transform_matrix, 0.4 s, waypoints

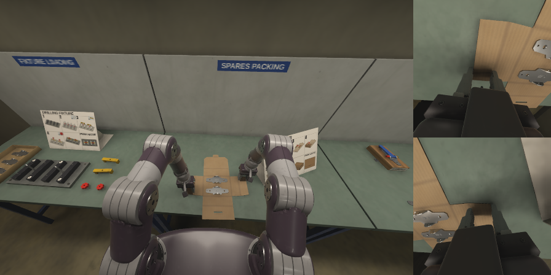R 487 -232 885, 0 12 -99, -2 -99 -12, 41. L 404 108 885, -1 -12 -99, -2 -99 12, 40. Base. Camera 27 0 1698, 72 1 -70, 1 -100 0
right matrix: 1.000 -0.015 0.001 0.487 -0.015 -0.992 0.122 -0.232 -0.001 -0.122 -0.993 0.885; gripper: 0.041
left matrix: 1.000 -0.016 -0.010 0.404 -0.017 -0.993 -0.115 0.108 -0.008 0.115 -0.993 0.885; gripper: 0.040
base: 0.000 0.000 0.000

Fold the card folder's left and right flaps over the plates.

right matrix: 1.000 -0.015 -0.002 0.486 -0.015 -0.992 0.127 -0.214 -0.004 -0.127 -0.992 0.922; gripper: 0.040
left matrix: 1.000 -0.020 -0.008 0.405 -0.021 -0.993 -0.120 0.090 -0.006 0.120 -0.993 0.923; gripper: 0.039
